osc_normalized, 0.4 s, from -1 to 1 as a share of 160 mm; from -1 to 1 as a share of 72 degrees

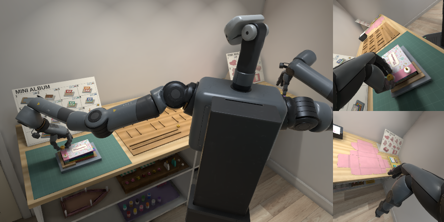R 539 -281 338, 0 0 -100, 100 0 0, 96, tips 17 -13 122, 29 106 123, 6 107 125, -18 107 121. L 50 737 80, 0 0 -100, -76 65 0, 23, tips 17 -27 123, 25 -66 124, 6 -67 124, -13 -42 63. Base. Camera -700 114 847, 84 15 -52, 21 -97 7

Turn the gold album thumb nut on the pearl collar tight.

[0.000, 0.000, 0.000, 0.000, 0.000, 0.000, -1.00, 0.000, 0.000, 0.000, 0.000, 0.000, 0.000, 0.000, 0.000, 0.000, 0.000, 0.000, 0.000, 0.011, 0.000, 0.007, 0.002, 0.003, 0.664, 0.51, 0.000, 0.000, 0.000, 0.000, 0.000, 0.000, 0.000, 0.000, 0.000, 0.001, 0.003, 0.011, 0.001, 0.000, 0.001]
